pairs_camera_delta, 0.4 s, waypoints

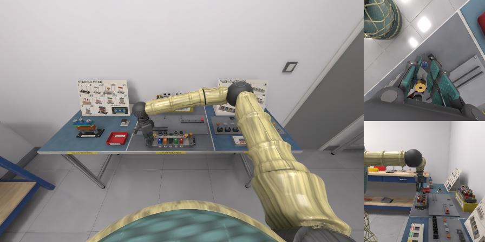R -213 111 783, -1 73 68, -54 -58 62, 24. Head -10 42. Camera 678, 0 -74 -67

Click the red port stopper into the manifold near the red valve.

position x=+57 y=-59 z=-6 rotation rx=-0.3 ry=+6.5 rz=+5.9 grip=+6
